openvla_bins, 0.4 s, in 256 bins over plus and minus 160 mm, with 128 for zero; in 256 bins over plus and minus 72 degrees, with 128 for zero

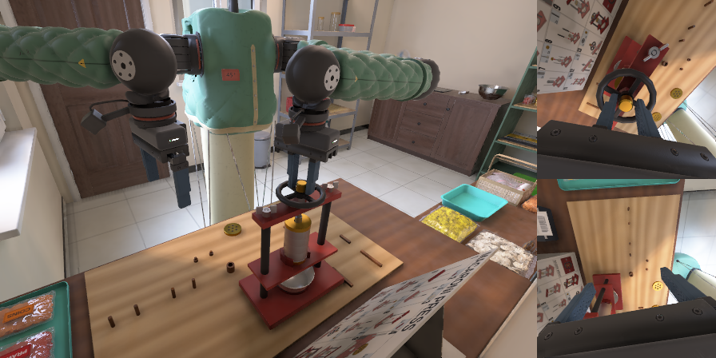R -185 13 492, -3 87 49, -70 -37 61, 110. L 66 11 542, -3 88 48, -79 -32 53, 31. Base. Camera 571, 3 -87 -49

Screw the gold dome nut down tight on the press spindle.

128 128 128 128 128 128 255 128 128 128 130 54 87 71 128 128 128
